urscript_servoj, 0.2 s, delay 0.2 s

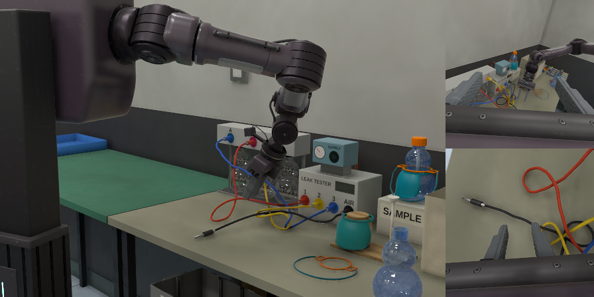R joints 63 65 -86 92 -56 13 27, 467 -257 108, 4 47 -88, 100 -5 2, 34. L joints 29 67 -17 108 -42 48 -109, 493 158 478, 15 -99 -7, -98 -16 13, 110. Torso joints 811. Base. Camera -958 -907 522, 87 45 -18, 46 -89 0
servoj([1.0944, 1.1277, -1.4928, 1.5973, -0.9757, 0.2261, 0.4676]) # right
rq_move(175) # right
servoj([0.5113, 1.1748, -0.2967, 1.8892, -0.7382, 0.8293, -1.8985]) # left
rq_move(0) # left
set_torso([0.811])
set_base([0.000, 0.000, 0.0000])

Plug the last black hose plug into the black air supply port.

servoj([1.1763, 1.0301, -1.5936, 1.5605, -1.0734, 0.2637, 0.2387]) # right
set_base([0.000, 0.000, 0.0002])
